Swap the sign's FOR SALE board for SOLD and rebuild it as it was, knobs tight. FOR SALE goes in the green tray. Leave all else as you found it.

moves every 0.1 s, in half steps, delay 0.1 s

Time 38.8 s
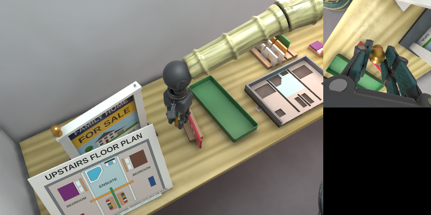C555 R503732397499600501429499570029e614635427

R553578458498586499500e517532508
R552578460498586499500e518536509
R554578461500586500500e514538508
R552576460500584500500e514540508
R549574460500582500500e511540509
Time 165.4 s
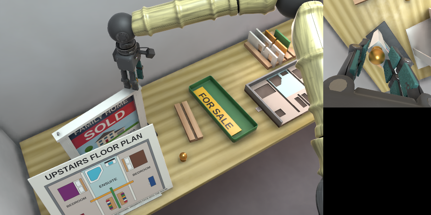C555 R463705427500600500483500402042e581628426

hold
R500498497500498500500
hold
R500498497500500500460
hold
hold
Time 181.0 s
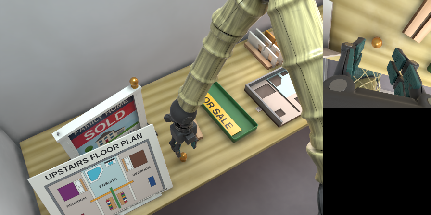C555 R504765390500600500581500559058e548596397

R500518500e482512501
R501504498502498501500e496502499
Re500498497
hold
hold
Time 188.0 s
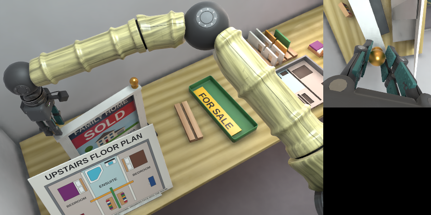C555 R402704379500600500502500400029e519628400

R501518498e498514506
hold
hold
hold
R500502500500542500500
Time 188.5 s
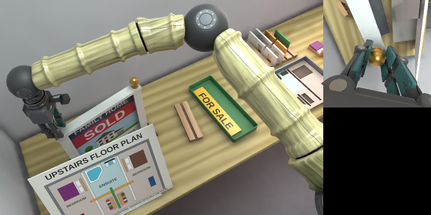C555 R402706379500600500502500400029e519630400

R502504501500586500500e497480488
R502504501500602500500
R502504501500604500500e496478486
R502504501500606500500
R502504501500604500500
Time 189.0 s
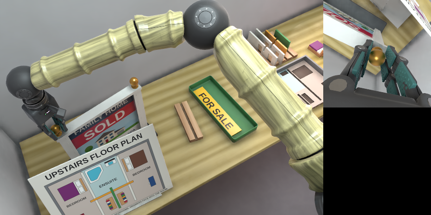C555 R402706379499600500423500437029e518623396

R502504501500606500500e496476482
R502504501500608500500
R503504502500610500500
R503504502500610500500e494470475
R503504502500608500500
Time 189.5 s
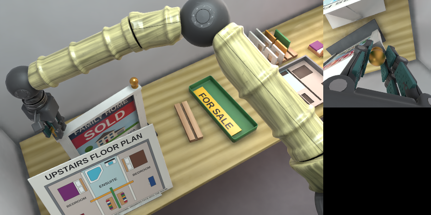C555 R401706379500600500406500533029e517615390

R503504502500610500500e492470471
R506504502501610498500
R506504502501608498500
R506504502500610497500e489470463
R506504502500610497500
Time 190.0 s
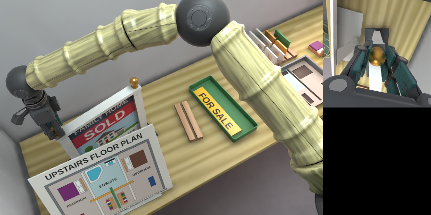C555 R401706379499600500481500598029e515606380

R507506501500608497500e485472458
R507506501500608497500
R506506499500612497500e484476452
R506506499500610497500
R506506499500608497500
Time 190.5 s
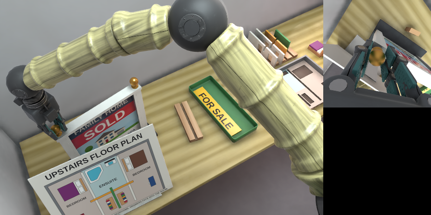C555 R401706379499600499575501567029e511599368

R506506499501610498500e479478443
R506506499501610498500
R504506501500610497500
R504506501501610496500e474490439
R504506501501610496500
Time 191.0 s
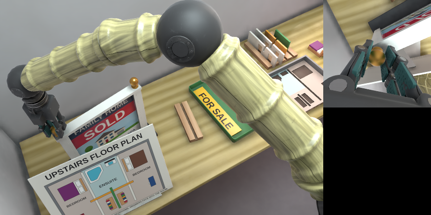C555 R401706379499600499595501470029e506594352

R504506501501610496500
R504506501501610496500
R504506501501610496500e471504436
R503506502501608496500
R503506502500592497500
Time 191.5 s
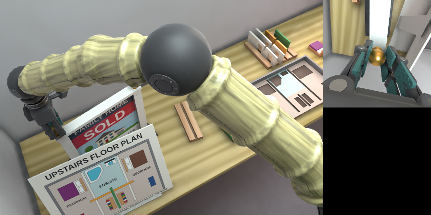C555 R401706379499600500522501403029e499593334

R503506502500570497500
R503506502500544497500
hold
hold
R505506504498500499513
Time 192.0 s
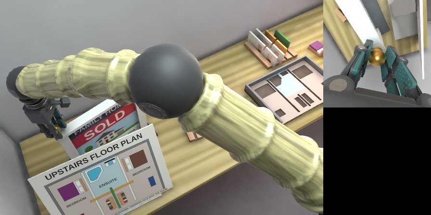C555 R401706379499600500488500401029e496594328

hold
hold
R500500500
hold
R500500497500468500500
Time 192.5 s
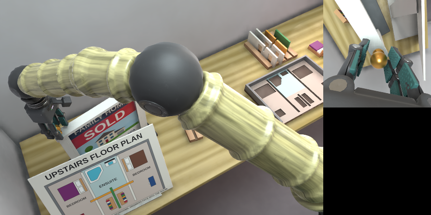C555 R402707379500600500488500401042e496594329

R498500499500422500500e520494546
R502498501500398500500
R502498501500392500500
R500498497500390500500e525500565
R498500496500392500500
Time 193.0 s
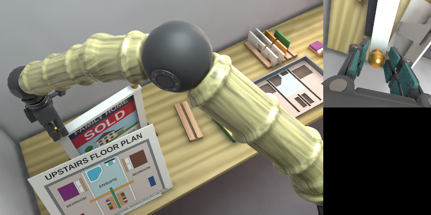C555 R402706379500600500571500429042e502593344

R500500500497392500500
R502500501497394500500
R500498500500394500500e522512563
R500498497500392500500
R500498497500392500500
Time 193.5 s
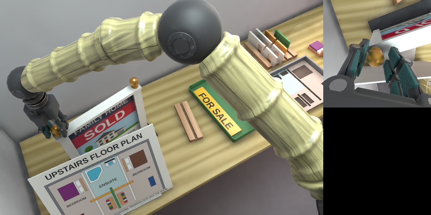C555 R402706379500600500597500524042e508596361

R500500500500392500500
R500500500498392499500e518528558
R500500500498392499500
R500500500499394502500
R500498497499392502500e516530548
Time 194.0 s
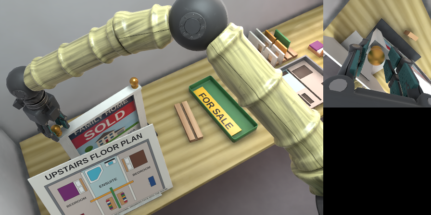C555 R402706380500600500528500596042e513602375

R500498497500392500500
R500500500500392500500
R500500500500392500500e511532541
R501500498500392500500
R500498500500392500500
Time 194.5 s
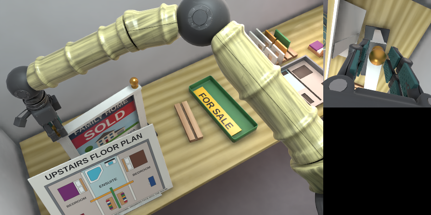C555 R402706379500600500432500573042e516611386

R500500497500392500500e508534532
R500500497500392500500
R500500500498392499500
R500498500498394499500e505534527
R500500497500396500500
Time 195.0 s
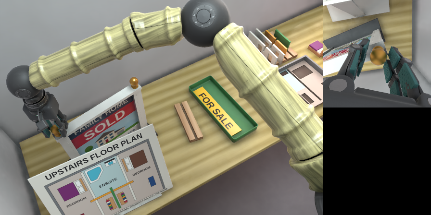C555 R402706379500600500402500479042e518620394

R500500500500396500500
R501498498500396500500e505528519
R500498497500398500500
R500500500500398500500
R500500500500404500500e505526517
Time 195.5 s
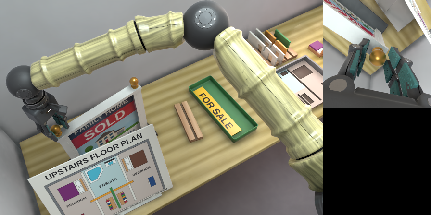C555 R402706379500600500464500407042e519627398

R500498497500418500500
R501500498500442500500
R500498500500472500500
hold
hold
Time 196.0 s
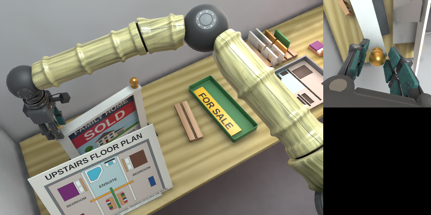C555 R402706379500600500508500400042e519630400

hold
R501500498500500500460
hold
hold
hold
R498500499500520500500
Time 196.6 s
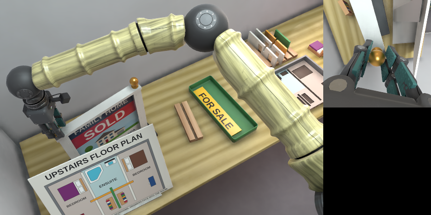C555 R402706379500600500508500400029e519630400

R498500499500562500500e499490494
R498500499500592500500
R499500502500604500500
R499500502500604500500e498476486
R499500502500604500500
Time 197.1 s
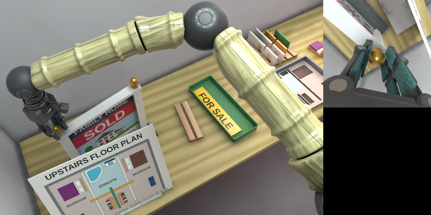C555 R402706379500600500442500419029e518625397

R499500502500604500500e498474483
R500500503502604501500
R500500503502604501500e498472480
R502500504500606500500
R502500504500608500500
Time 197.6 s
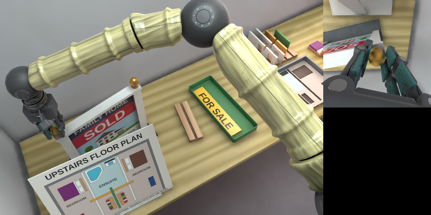C555 R401706379500600500400500504029e517617391

R503500502503608500500e494468472
R503502502503608500500
R505502504501608498500
R506502502501610498500e491466463
R506502502501610498500
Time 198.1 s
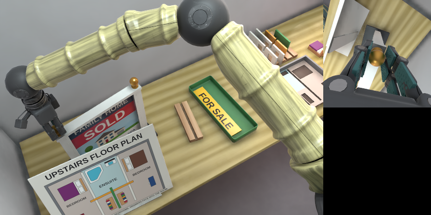C555 R401706379499600499453500588029e515609383

R507502501501608498500e488470460
R507502501500608497500
R508502499500608497500
R507502498500610497500e483472451
R507502498501610496500
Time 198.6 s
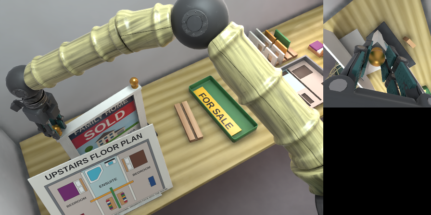C555 R401706379499600500552501585029e512600371

R507502498500608497500
R505502497500610497500e481478444
R505502497501608496500
R505502497501608496500e477484439
R504502495501610496500
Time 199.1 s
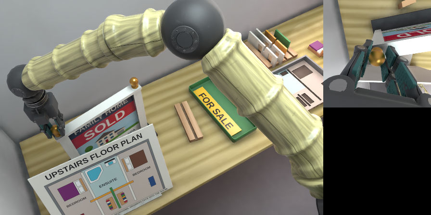C555 R401706380499600499600501499029e507594356

R502502497501608496500
R502502497501608496500e472496435
R501502496501608496500
R500502497500608497500
R500502497500604497500
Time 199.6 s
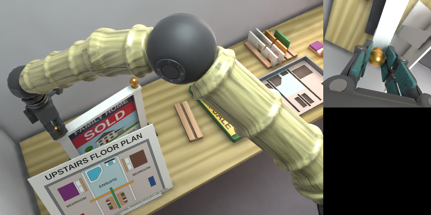C555 R402706379499600500549501413029e501592338

R498502499500584497500e479508458
R498502499498560499500
R499502502500532500500
R499502502500510500500
hold
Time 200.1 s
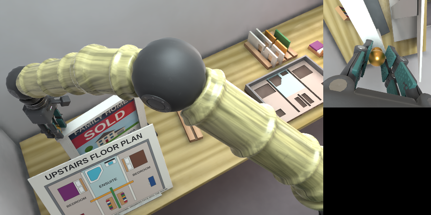C555 R402706379500600500493500400029e497593330

hold
R499502502500500500512
hold
hold
hold
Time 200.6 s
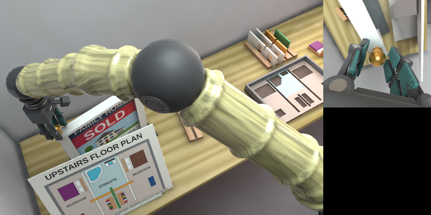C555 R401706379500600500492500400042e497594331

R501500498500474500500
R500500497499430502500
R500500500497402500500
R502498501498392499500
R500498500500392500500e525502565
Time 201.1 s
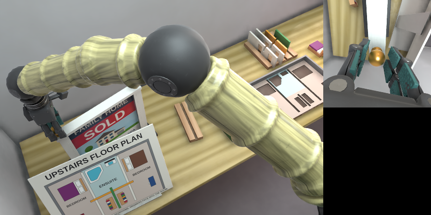C555 R402706379500600500555500417042e501593341

R500498497500392500500
R501500498499392502500
R500500500499392502500
R500500500500392500500e520516565
R498498499498392499500
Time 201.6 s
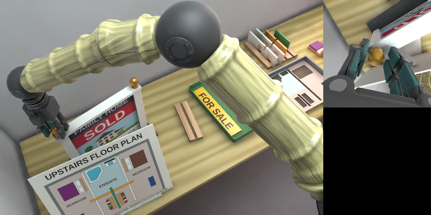C555 R402706379500600500600500505042e508595358

R500498500498392499500
R501500498500392500500
R500500497499392502500e518526555
R500500497499392502500
R502500501500392500500e515530552
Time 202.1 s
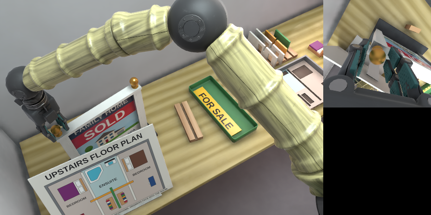C555 R402706379500600500546500589042e512602373

R500498500500392500500
R501500498500394500500
R500500497500394500500e511534541
R500500500500392500500
R499500502498392499500
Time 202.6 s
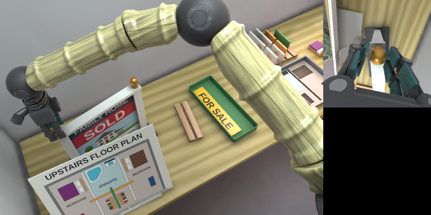C555 R402706379500600500447500585042e516610385

R500500500498392499500
R500500497500392500500e510534533
R500498497500392500500
R502500501500392500500
R500500500499392502500e507530526
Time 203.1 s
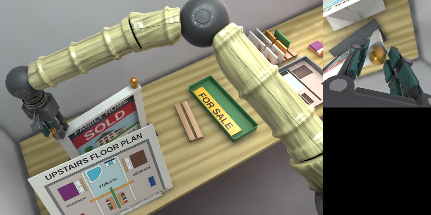C555 R402706379500600500400500498042e518618392

R500500497500396500500
R501498498500398500500e505530522
R501500498500396500500
R500500500500398500500
R500500500500398500500e502528517
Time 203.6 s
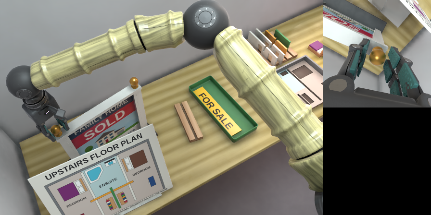C555 R402706379500600500447500415042e519626398

R500498497500402500500
R500500500500422500500
R500500500500446500500
R501498498500472500500
hold
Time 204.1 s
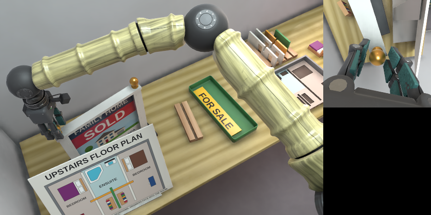C555 R402706379500600500508500400042e519630400

hold
R500500500500500500460
hold
hold
hold
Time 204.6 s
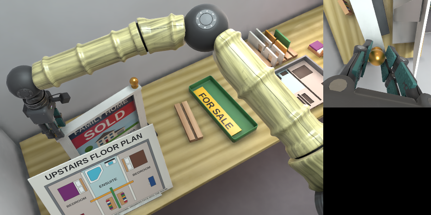C555 R402706379500600500508500400029e519630400

R500500500500502500500
R500500500500532500500e498500499
R500500500500574500500
R500500500500596500500e497478488
R500500500500602500500
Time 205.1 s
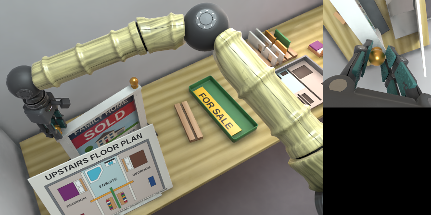C555 R402706379500600500463500407029e519627399

R500500500500604500500e497476485
R499500502500604500500
R500500503500606500500e496474482
R500500503500604500500
R500500503500606500500e498472480
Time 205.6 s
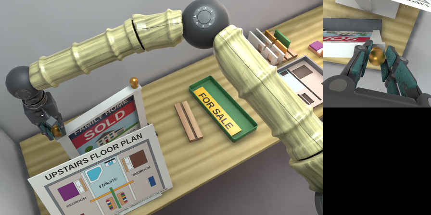C555 R402706379500600500402500480029e518620394

R503500502500606500500
R503500502501608498500e496470476
R503500502501610498500
R504500501501608498500
R504502501501608498500e492468465
